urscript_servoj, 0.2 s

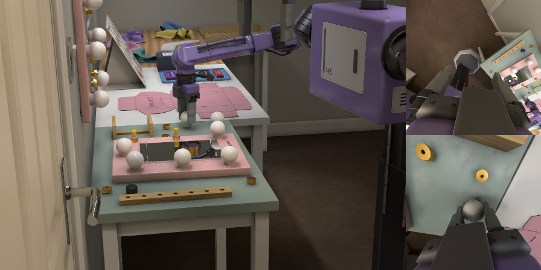R joints 130 111 42 86 -74 -96 -3, 323 -655 37, 0 0 -100, 24 -97 0, 46. L joints 154 40 59 99 94 123 -146, 420 180 453, 0 0 -100, 46 -89 0, 94. Torso joints 766. Base. Camera 968 1364 662, -31 -90 -31, -94 33 -2
servoj([2.2732, 1.9309, 0.7366, 1.4923, -1.2865, -1.6706, -0.0537]) # right
rq_move(130) # right
servoj([2.6846, 0.6997, 1.0234, 1.7232, 1.6460, 2.1396, -2.5478]) # left
rq_move(0) # left
set_torso([0.766])
set_base([0.000, 0.000, 0.0000])

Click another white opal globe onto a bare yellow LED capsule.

servoj([2.2273, 1.9389, 0.8866, 1.5617, -1.2168, -1.8292, 0.0448]) # right
rq_move(158) # right
servoj([2.6849, 0.7008, 1.0230, 1.7238, 1.6457, 2.1395, -2.5480]) # left
set_base([0.000, 0.000, 0.0003])
